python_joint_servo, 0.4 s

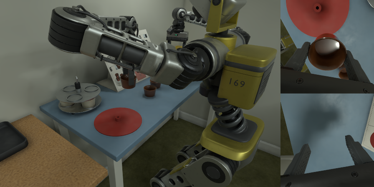R joints 97 63 -78 119 -78 104 -49, 364 -252 171, 0 0 -100, 96 29 0, 70. L joints 126 52 -110 130 -67 84 -43, 315 176 162, 0 0 -100, 90 -44 0, 66. Torso joints 349. Base. Camera -201 662 463, 60 -65 -46, -74 -68 0
right.servo_j([1.694, 1.098, -1.364, 2.084, -1.361, 1.817, -0.848])
right.gripper.move(0.070)
left.servo_j([2.208, 0.906, -1.919, 2.271, -1.169, 1.462, -0.756])
left.gripper.move(0.066)
torso.move(0.349)
base.move(0.000, 0.000, 0.000)

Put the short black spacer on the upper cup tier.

right.servo_j([1.694, 1.092, -1.365, 2.080, -1.362, 1.818, -0.846])
left.servo_j([2.211, 0.912, -1.918, 2.275, -1.167, 1.464, -0.757])
left.gripper.move(0.062)
base.move(0.000, 0.000, -0.068)
